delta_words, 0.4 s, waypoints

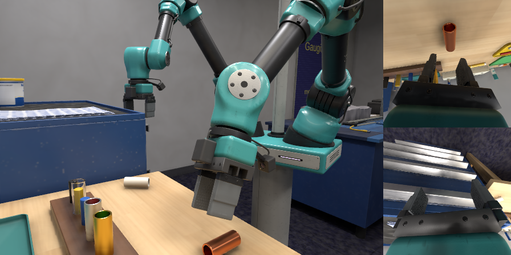R -188 107 945, 0 100 0, 82 0 -58, 94. L 32 185 378, -26 90 -35, 40 -23 -89, 44. Camera 257, 0 17 99, 100 -1 0

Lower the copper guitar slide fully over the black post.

R right 0 L right 23 down 10 near 4 tipaway 8 ccw 14 tipleft 11
